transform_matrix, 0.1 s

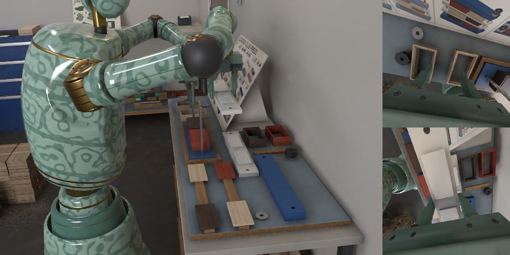R 480 -96 202, 0 0 -100, 100 -2 0, 55. L 412 225 76, -1 -1 -100, -1 -100 1, 66. Base. Camera 279 -1198 572, 8 92 -39, 99 -11 -5
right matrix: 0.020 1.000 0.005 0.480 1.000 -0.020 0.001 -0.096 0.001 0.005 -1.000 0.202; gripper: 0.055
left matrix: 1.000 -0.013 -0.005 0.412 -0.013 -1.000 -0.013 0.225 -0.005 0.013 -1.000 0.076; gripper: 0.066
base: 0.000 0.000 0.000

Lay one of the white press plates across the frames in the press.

right matrix: 0.019 1.000 0.002 0.445 1.000 -0.019 0.003 -0.063 0.003 0.002 -1.000 0.224; gripper: 0.044
left matrix: 1.000 -0.013 -0.005 0.412 -0.013 -1.000 -0.013 0.225 -0.004 0.014 -1.000 0.076
